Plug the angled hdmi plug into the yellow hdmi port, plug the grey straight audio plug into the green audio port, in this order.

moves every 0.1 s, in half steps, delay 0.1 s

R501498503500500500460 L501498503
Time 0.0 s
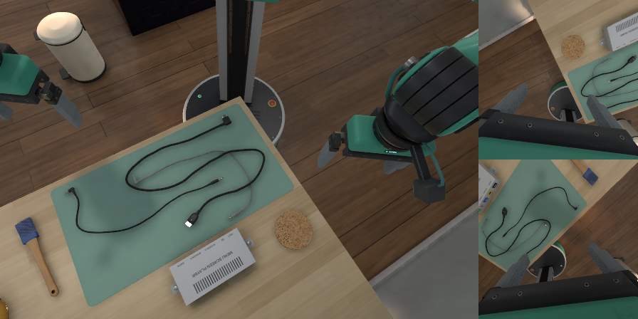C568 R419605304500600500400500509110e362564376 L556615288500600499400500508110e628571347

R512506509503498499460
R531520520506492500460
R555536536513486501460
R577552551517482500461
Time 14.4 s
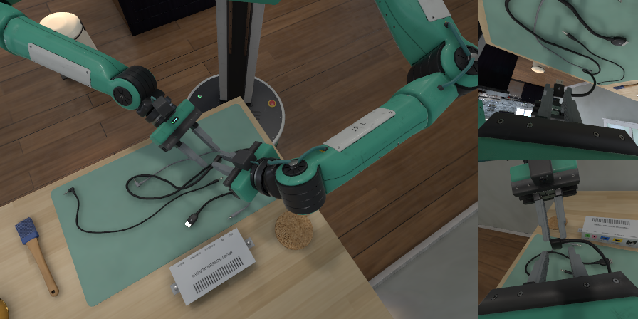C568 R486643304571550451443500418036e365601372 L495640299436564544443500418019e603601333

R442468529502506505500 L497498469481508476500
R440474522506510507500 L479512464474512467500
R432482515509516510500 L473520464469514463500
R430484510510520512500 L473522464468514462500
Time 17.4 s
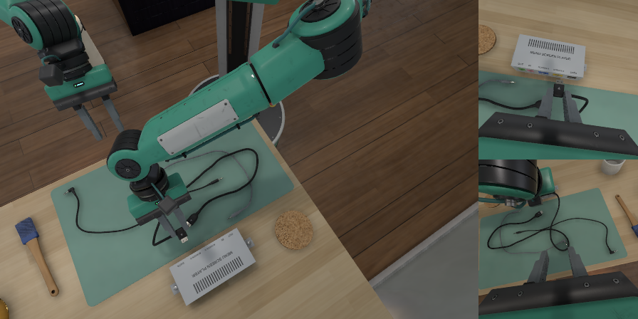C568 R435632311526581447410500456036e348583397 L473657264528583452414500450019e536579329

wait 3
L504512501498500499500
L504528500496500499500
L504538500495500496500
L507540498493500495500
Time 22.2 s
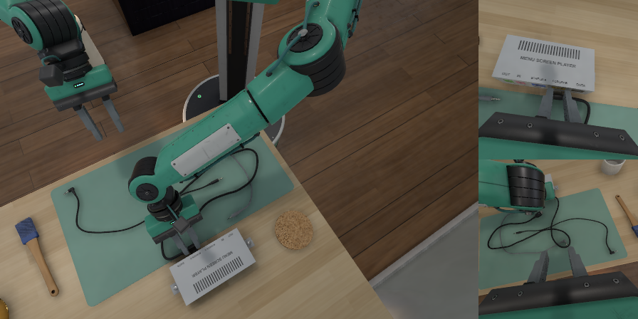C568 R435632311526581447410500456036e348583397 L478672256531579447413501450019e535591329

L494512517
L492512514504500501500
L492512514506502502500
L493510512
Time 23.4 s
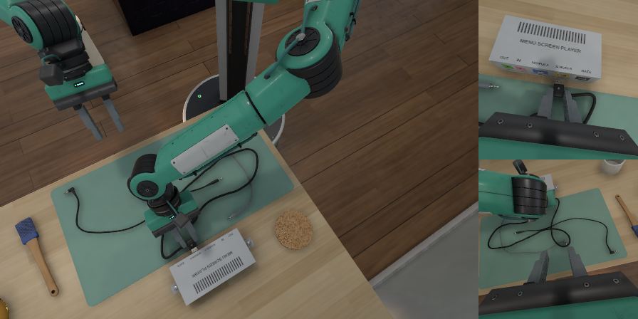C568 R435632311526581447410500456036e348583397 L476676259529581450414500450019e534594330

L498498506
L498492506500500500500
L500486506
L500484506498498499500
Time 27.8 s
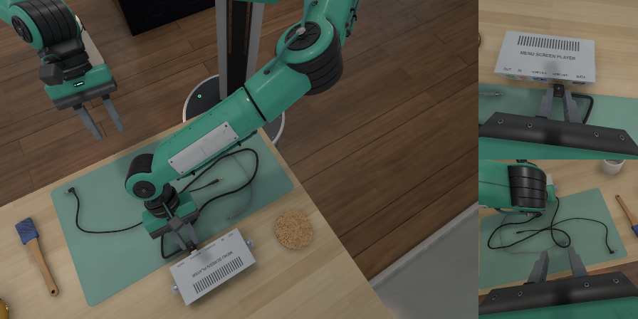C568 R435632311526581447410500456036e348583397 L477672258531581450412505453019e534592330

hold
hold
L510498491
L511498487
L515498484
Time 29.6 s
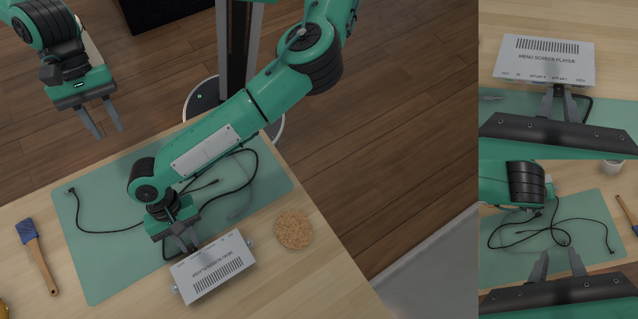C568 R435633310526581447410500456036e348583396 L478672256531581450411505454018e534592329

R503496503 L502498505
hold
hold
hold
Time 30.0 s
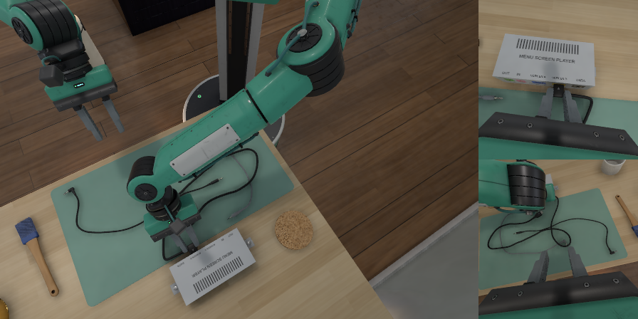C568 R435632310526581447410500456036e348583397 L478672256531580449411505454019e534591329

R503498503500500500484 L502498505500500500513
hold
hold
R502498501
L500488506
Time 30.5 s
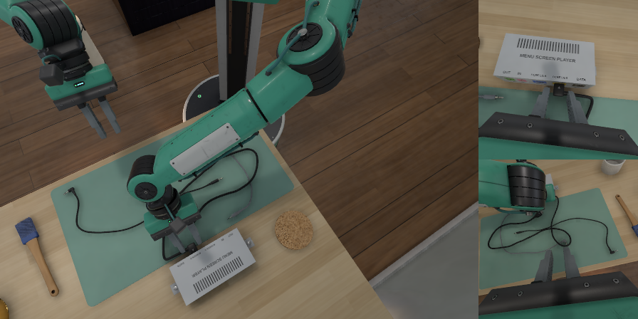C568 R435632311526581447410500456020e348583397 L478672257531580449411505454032e534591329

L494466517
L488438525
L485410533
L503408537502500501500
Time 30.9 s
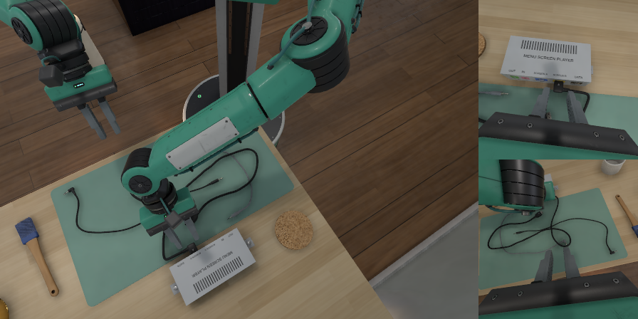C568 R435632310526581447410500456020e348583397 L475663260531580449411505454032e536583328

L534424541506500502500
L566448545507498503500
R504498501 L590464550510498506500
R514502497502506501500 L603476555510498506500
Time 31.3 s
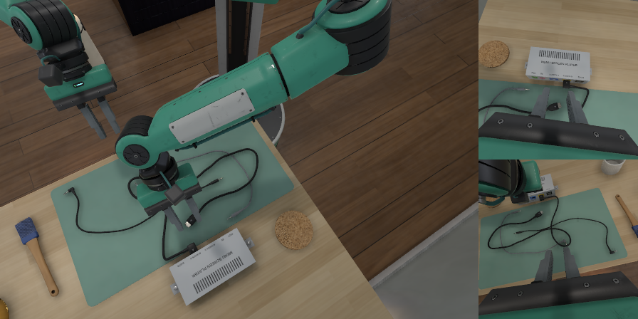C568 R435632311526581447410500456020e348583397 L481650268530582451411505454032e547573326

R530508488503518503500 L607478556510498506500
R554518476505532504500 L605480555513498505500
R577528465507548503500 L606480553513498505500
R593534459509556504500 L608480554512498507500
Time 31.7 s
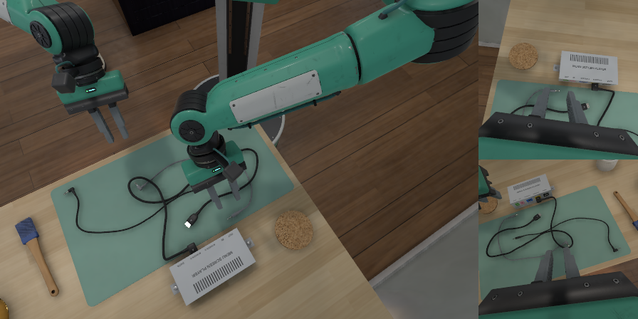C568 R443635307516583446404500472020e358584379 L505644281526587458411504454032e578563327

R598534456509558504500 L607480556512500507500
R597534458510560502500e632514373 L606478558513500505500
R595534459511560500500 L604478557511498504500
R596534457510558497500 L604480557510498506500
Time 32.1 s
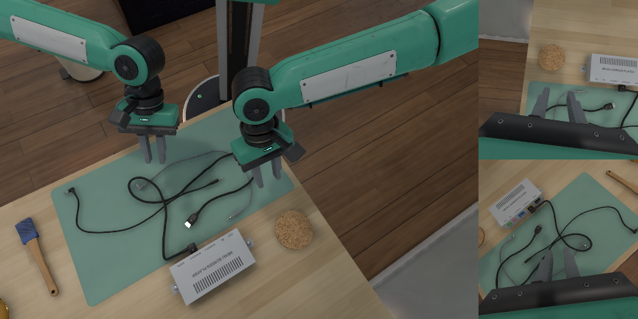C568 R463643297493587452401500514020e384588352 L527640292521591466411504454032e603560334

R596534457508558497500 L604480557512498507500e610492559
R596534457508558495500 L603480555513498505500
R594532457508558495500 L596480552511498504500
R591536458508558495500 L579484545509500504500
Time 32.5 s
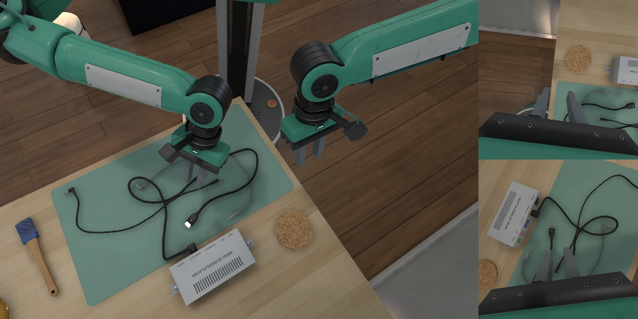C568 R481650288479590463413500550020e406592341 L546636302518594472411503454032e620559344

R592534456505558491500 L558488533507500503500
R578544464504548491500 L533492521
R553562473503534493500 L511496511
R527568487501520496500 L499498504
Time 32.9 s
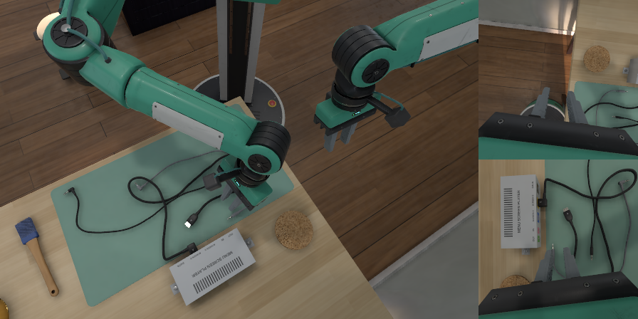C568 R502660278471594480443499582020e440601337 L559634309515596477411503454032e634560355

R507558494
R498538499
R497516503
R497502501
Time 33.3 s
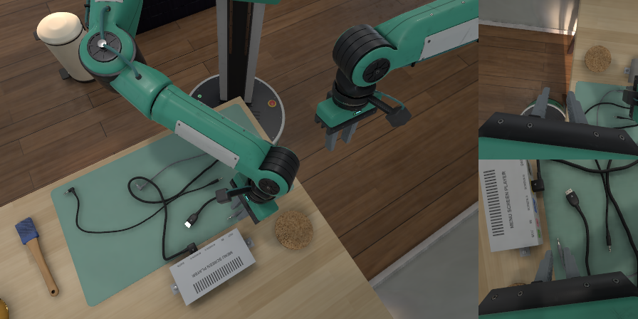C568 R504671277470594483448499585020e444605337 L559634309516596477411503454032e634560355

hold
hold
hold
hold
R495496502 L495496502
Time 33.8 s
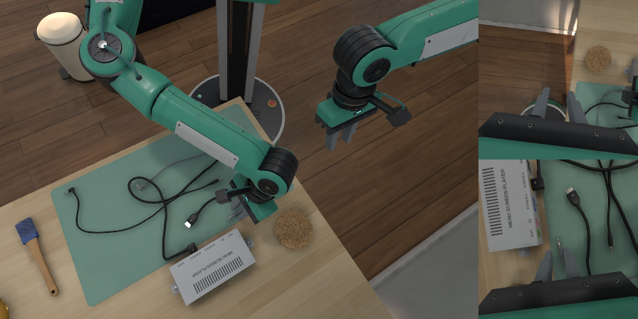C568 R504672277471594482448500585020e443606338 L559634309516596477411503454032e634560355

R492496503 L493496502
hold
hold
hold
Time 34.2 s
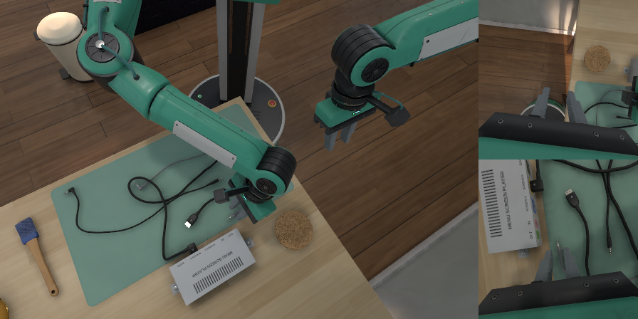C568 R504671277471594482448500585020e443606337 L559634309516596477411503454032e634560355

hold
R499502502
R497506503
R499508504498498499500
R499508504
R499508504500498500500
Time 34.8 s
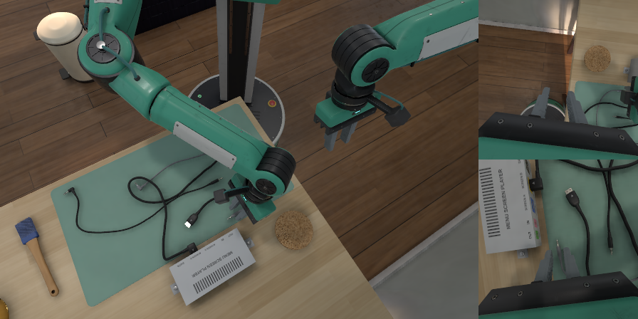C568 R504673277471594482447500585020e442606338 L559634309516596477411503454032e634560355

R497508503
R499508504500498500500
R499510504
R499510502
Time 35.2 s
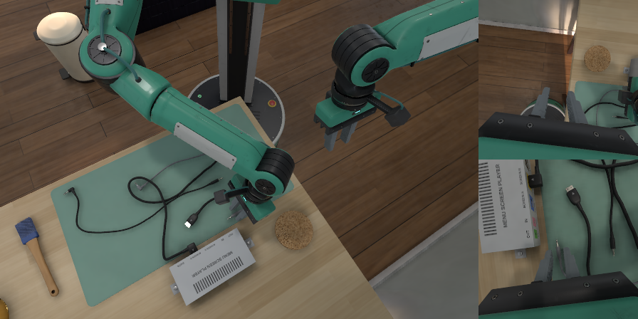C568 R504675277471594481446500584020e443608338 L559634309516596477411503454032e634560355

R499508502
R499506504
R499504504
R497504501
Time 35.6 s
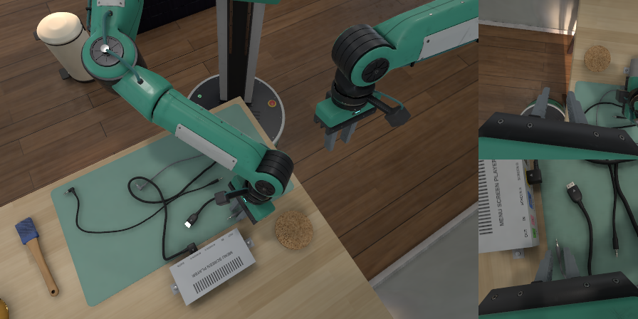C568 R504677277471594481446500584020e443608338 L559634309516596477411503454032e634560355

R497504501
R499504502
R499502504
R499498504
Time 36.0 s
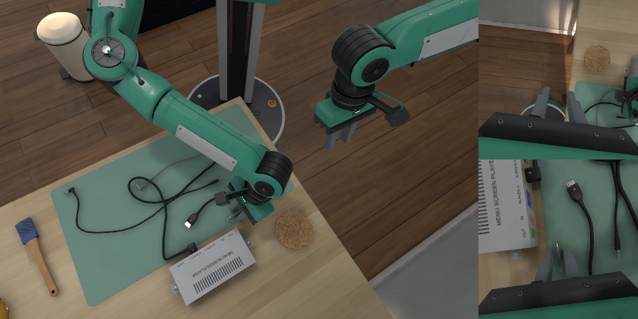C568 R504678277471594481446500584020e443609338 L559634309516596477411503454032e634560355

hold
hold
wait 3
R499498502500500500480
hold
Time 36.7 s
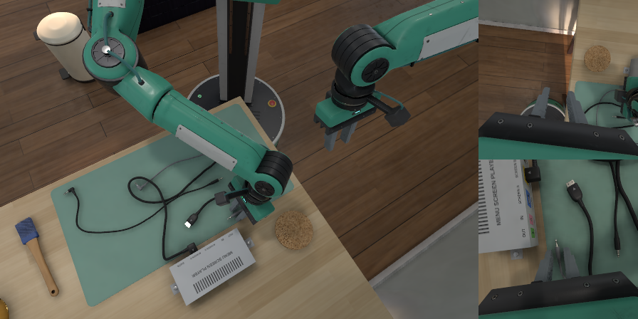C568 R504678277471594481446500584019e443609338 L559634309516596477411503454032e634560355

hold
hold
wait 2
R497476503
R497450503501498498500
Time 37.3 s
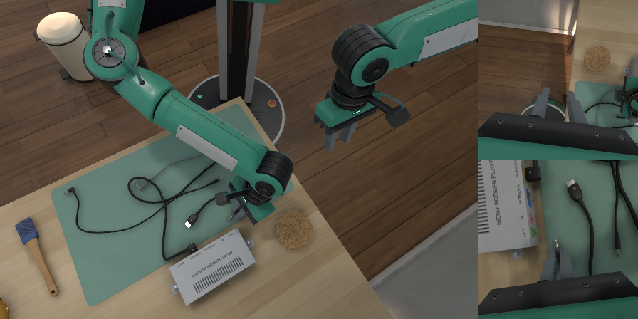C568 R504678277471594481446500584007e443608338 L559634309516596477411503454032e634560355

R497424501501496498500
R496416500500492500500
R493428502500480500500
R490454503500468500500
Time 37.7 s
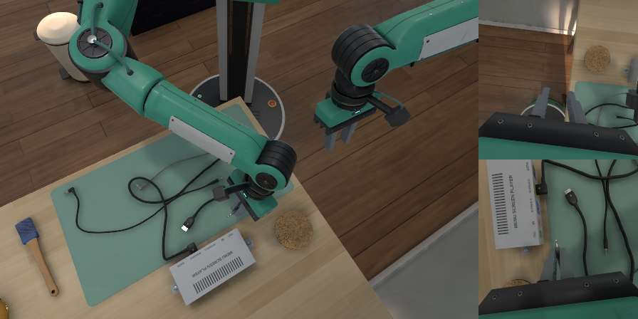C568 R503665277472594480443500582007e440602337 L559634309516596477411503454032e634560355

R485474499500460500500
R485486499500454500500
R485490501500450500500
R485492501500450500500
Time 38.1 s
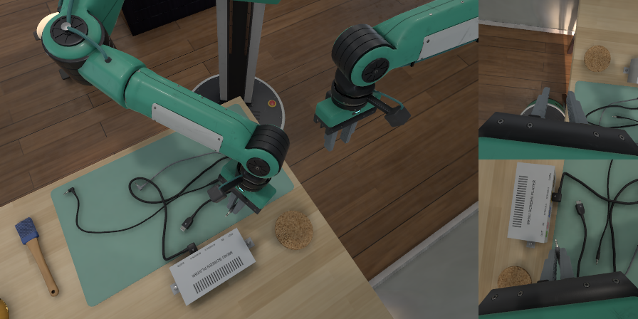C568 R501658277479594473422500563007e432597336 L559634309516596477411503454032e634560355

R485492499500450500500
R487492499500450500500
R487490501502450501500
R485490501503450499500e460502508
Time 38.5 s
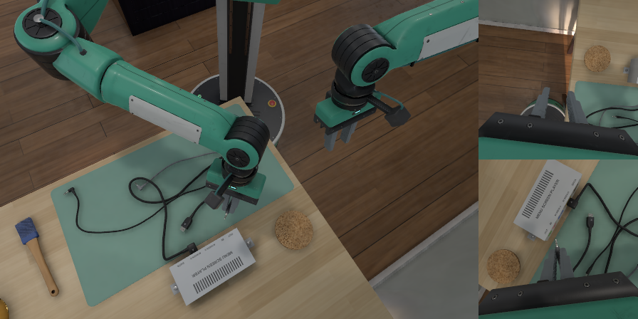C568 R499657276491594466403500526007e420594338 L559634309516596477411503454032e634560355

R485492499501450498500
R485492501500450500500
R485490499500450500500
R487490499501450498500
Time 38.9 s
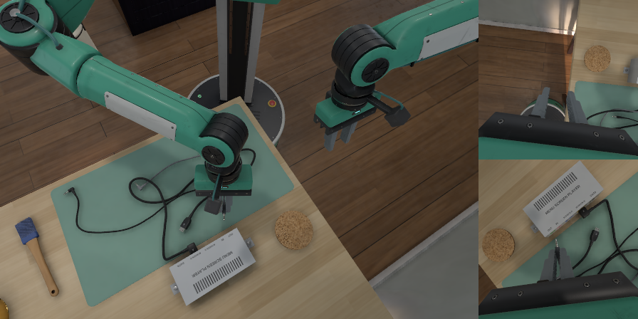C568 R496655276503594466401500489007e412594340 L559634309516596477411503454032e634560355

R487490499501452498500
R487492501500456500500
R489494500500466500500
R491494501500478500500
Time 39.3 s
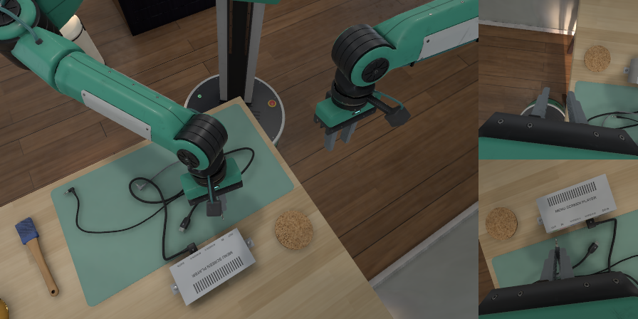C568 R494654275514594469409500460007e407594341 L559634309516596477411503454032e634560355

R495496502500488500500
hold
hold
R499498502
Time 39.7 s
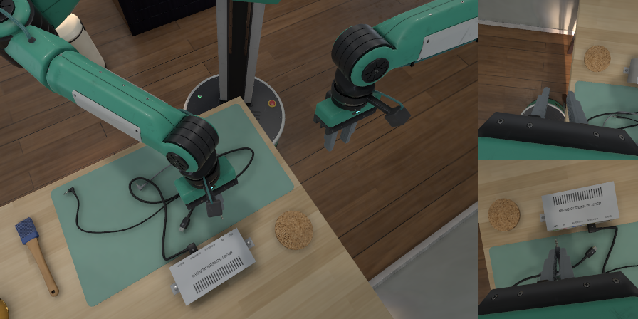C568 R493653275517594471414500450007e405594342 L559634309516596477411503454032e634560355

hold
hold
R501498503
hold
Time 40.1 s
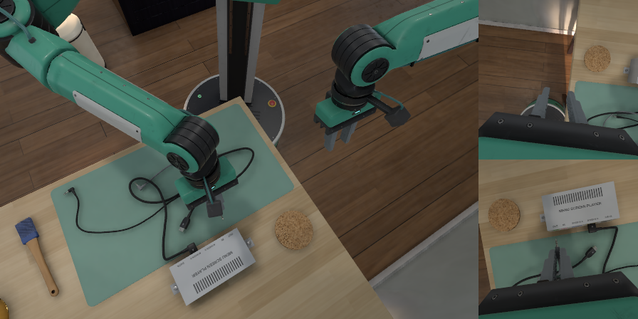C568 R493653275517594471413500450007e405594342 L559634309516596477411503454032e634560355

hold
hold
R499512502
R499528502
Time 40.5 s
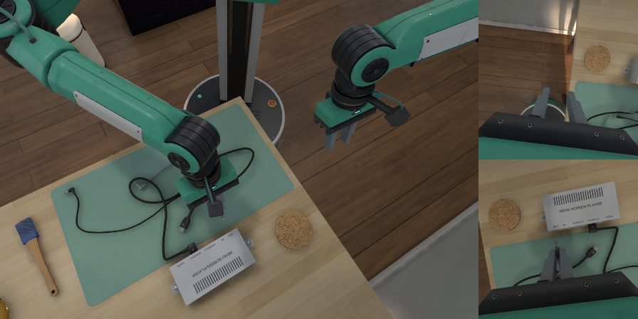C568 R493653275517594471413500450007e406594342 L559634309516596477411503454032e634560355

R499540502
R499542502498500499500
R500542500
R500542500
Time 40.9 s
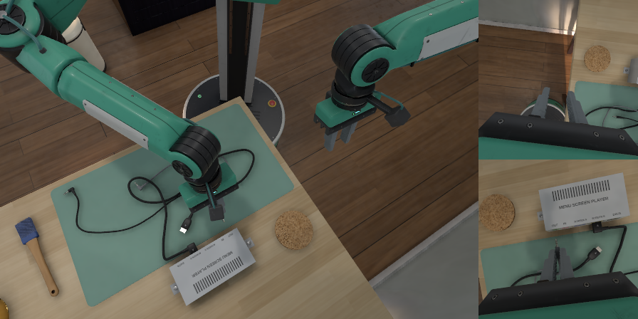C568 R493662275517594470413500450007e407598342 L559634309516596477411503454032e634560355

R499544502500498500500
R500542500
R504530495
R506518490
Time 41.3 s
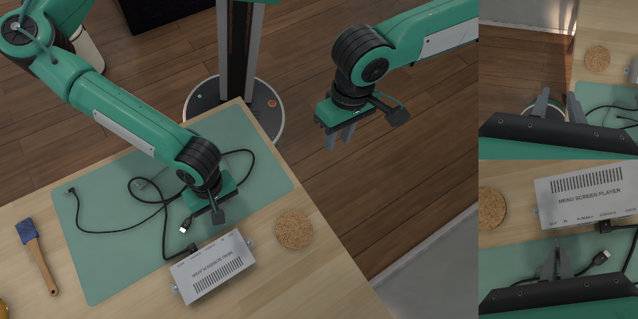C568 R494672274517594471414500449007e409603342 L559634309516596477411503454032e634560355

R506506490
R505500491
R504498495
hold
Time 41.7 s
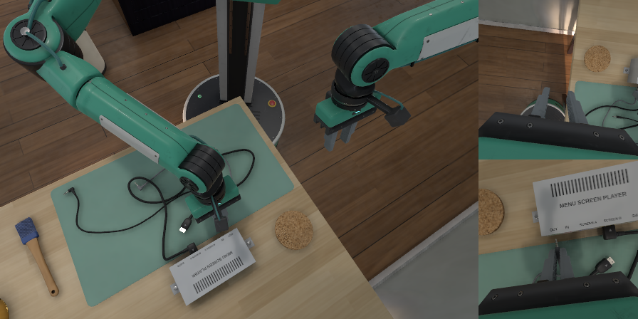C568 R495673272517594471414500449007e411604342 L559634309516596477411503454032e634560355

hold
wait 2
R501498498
R501498496502500501500
R502498494
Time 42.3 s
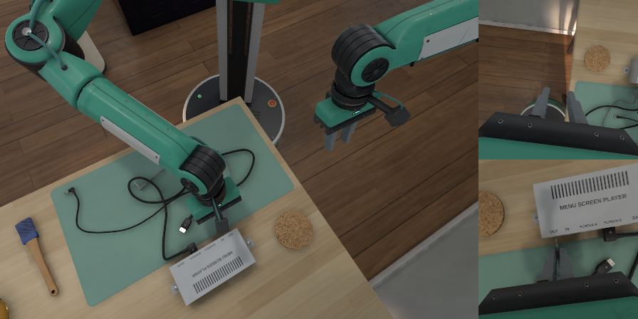C568 R496673271517594471414500449007e412604341 L559634309516596477411503454032e634560355

R504498495
R503498497
R501498496
R505498493
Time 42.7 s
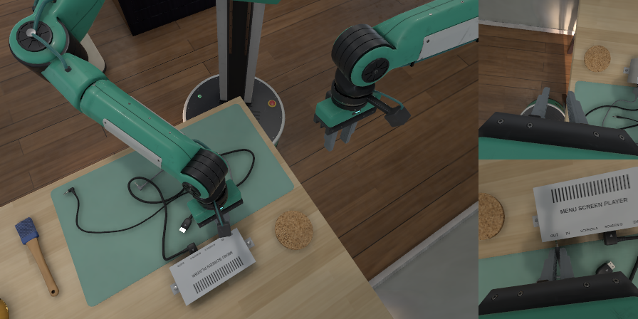C568 R496673270517594471414500449007e414604341 L558634309516596477411503454032e634560355

R505498491
R506498490
R506498490
R507498488
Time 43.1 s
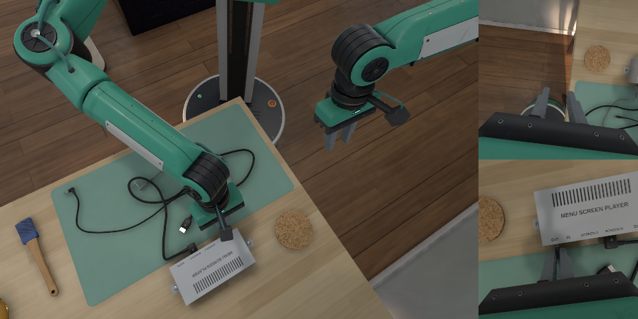C568 R497673268516595472414500449007e416604340 L558634309516596477411503454032e634560355

R508498484
R511498483
R508498486
hold
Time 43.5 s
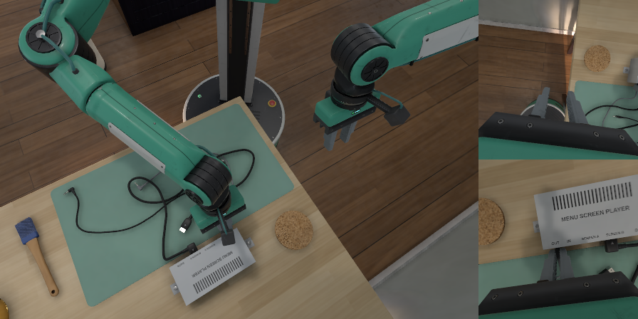C568 R498674267516595473414500449007e418604340 L558634309516596477411503454032e634560355

R507498488494502498500
hold
R507496488494500498500
R505496491 L500500500
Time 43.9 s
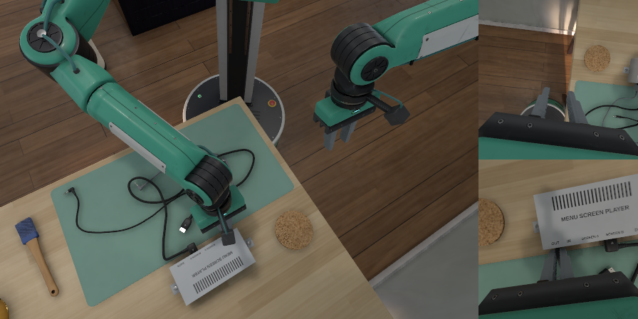C568 R498674267516595473414500449007e419604340 L558634309516596477411503454032e634560355

R503496497
R499496502
R499496504
R498496506
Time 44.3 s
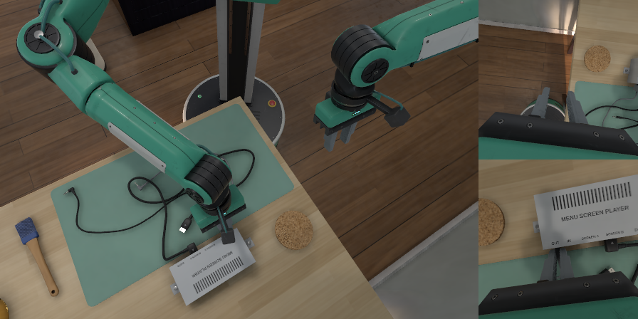C568 R498674267516594471414500449007e417604340 L559634308516596477411504454032e634560355

L499496504
hold
hold
L499498504
R499496504
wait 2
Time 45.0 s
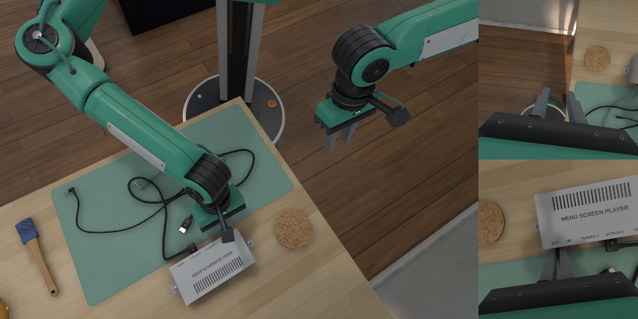C568 R498674267517594471414500450007e416604340 L559634309516596477411503454032e634560355

hold
R496496505500500500517
hold
hold
L497498503
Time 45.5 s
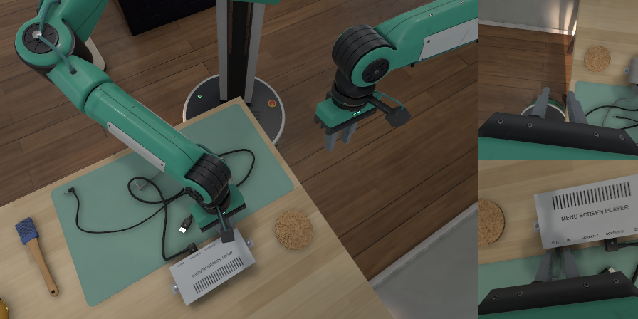C568 R497673268517594471414500450024e416604340 L559634309516596477411503454032e634560355

R499492504
R494472510
R488444521
R481418533
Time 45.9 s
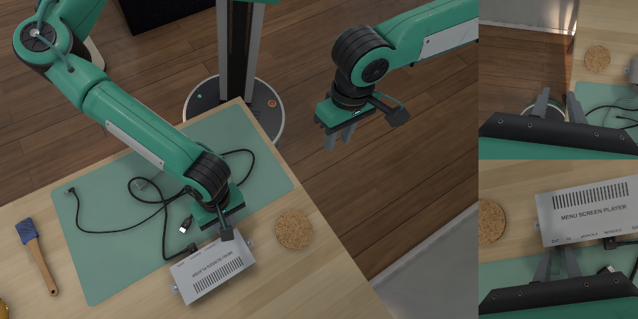C568 R497670269516594471414499450024e413601340 L559634308516596477411503454032e634560355

R475406544
R471404547
R471406547
R474408546
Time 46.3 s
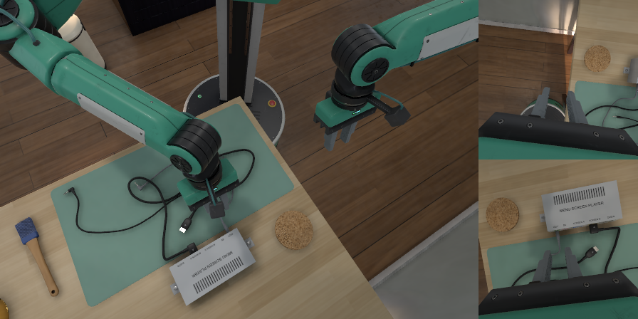C568 R492650277517594470414499450024e402590343 L559634309516596477411503454032e634560355

R476420540
R482440531
R488464519
R496482509
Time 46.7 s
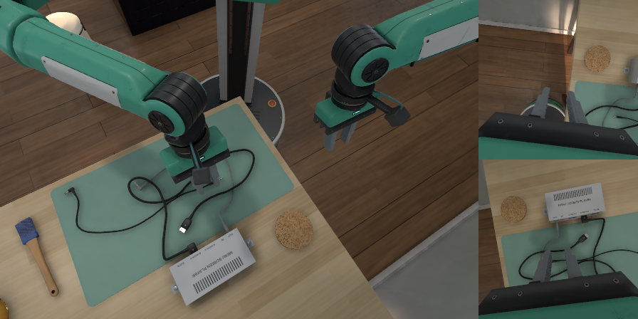C568 R488636285517594470414499450024e397584345 L559634309516596477411503454032e634560355

hold
hold
hold
R497498503
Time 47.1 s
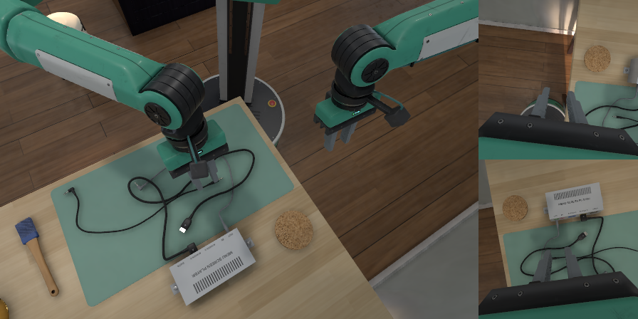C568 R488635285517594471414500449024e397583345 L559634309516596477411503454032e634560355

hold
hold
hold
hold
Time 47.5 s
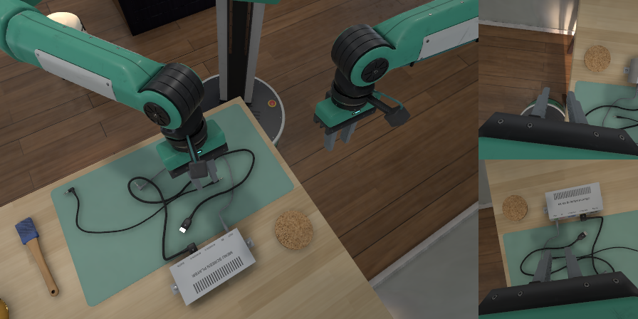C568 R487635285517594471414500449024e396583345 L559634309516596477411503454032e634560355

hold
hold
hold
hold
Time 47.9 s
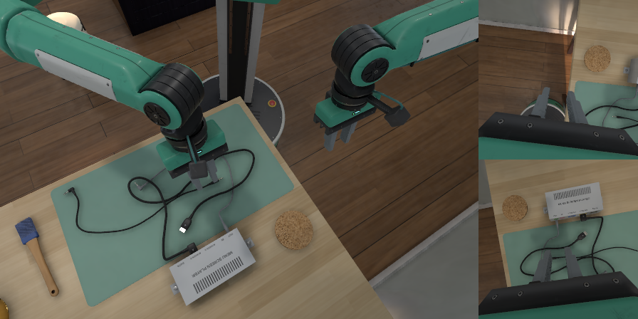C568 R487635285517594471414500449024e396583345 L559634309516596477411503454032e634560355

done
